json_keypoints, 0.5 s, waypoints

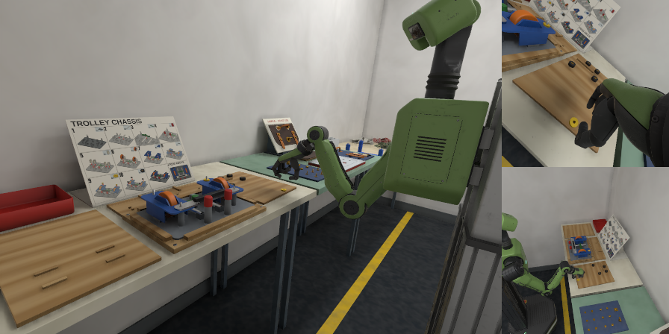R 505 -130 55, 1 0 -100, 99 11 1, 19, tips 17 23 107, 17 70 108, 6 43 74, -10 40 66. Base. Camera 43 832 383, 53 -81 -26, -83 -56 6
{"arm": {"points": [503.6, -130.2, 175.3, 485.6, -132.3, 55.1, 523.9, -128.1, 55.5], "thumb": [17.1, 23.2, 106.5], "index": [16.7, 70.4, 108.1], "middle": [6.1, 43.3, 74.3], "ring": [-10.1, 40.4, 66.4]}, "base": [0.0, 0.0, 0.000]}

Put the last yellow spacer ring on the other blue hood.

{"arm": {"points": [504.9, -128.2, 124.7, 486.3, -130.5, 4.6, 524.7, -126.1, 4.8], "thumb": [17.1, 23.0, 106.5], "index": [16.5, 70.5, 108.1], "middle": [6.1, 43.3, 74.4], "ring": [-10.1, 40.7, 65.9]}}
